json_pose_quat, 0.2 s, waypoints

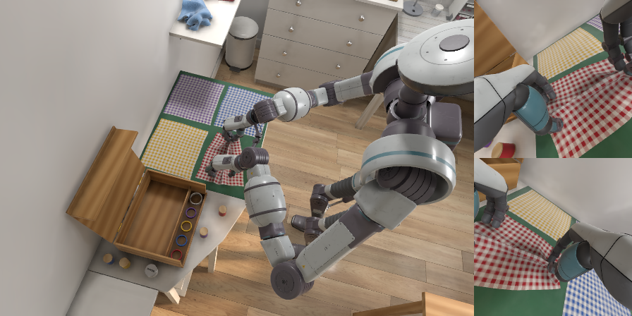R 591 -64 52, -1 2 -100, 100 5 0, 0, tips 24 56 150, 30 73 153, 5 58 153. L 580 112 39, 1 -1 -100, -99 -14 -1, 50, tips 22 -23 153, 30 -93 155, 6 -94 154. Base. Camera 440 741 1328, 7 -49 -87, -95 -29 9
{"right": {"position": [0.591, -0.064, 0.052], "rotation": [0.008, -0.690, -0.723, -0.005], "gripper": 0.000, "thumb": [0.024, 0.056, 0.150], "index": [0.030, 0.073, 0.153], "middle": [0.005, 0.058, 0.153]}, "left": {"position": [0.580, 0.112, 0.039], "rotation": [0.002, 0.755, -0.656, 0.006], "gripper": 0.050, "thumb": [0.022, -0.023, 0.153], "index": [0.030, -0.093, 0.155], "middle": [0.006, -0.094, 0.154]}, "base": [0.000, 0.000, 0.000]}

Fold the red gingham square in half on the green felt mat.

{"right": {"rotation": [0.002, -0.692, -0.722, -0.004], "thumb": [0.025, 0.073, 0.142], "index": [0.029, 0.060, 0.148], "middle": [0.006, 0.052, 0.149]}, "left": {"position": [0.582, 0.111, 0.031], "rotation": [0.002, 0.757, -0.653, 0.001]}}
